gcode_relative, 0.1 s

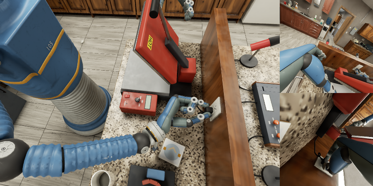R 980 -267 146, 99 12 8, -11 99 -2, 3, tips 28 59 197, 29 103 199, 11 72 102, -19 69 91. L 808 229 255, 13 -83 -54, -96 -24 13, 154, tips 26 17 196, 37 -167 199, 7 -168 200, -22 -169 194. Camera 776 -536 781, -13 45 -88, 99 15 -7

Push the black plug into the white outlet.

T1 G91 G1 X2.4 Y-0.1 Z0.4 A0.0 B0.0 C0.0 S0.0
T2 G91 G1 X-0.3 Y0.0 Z0.4
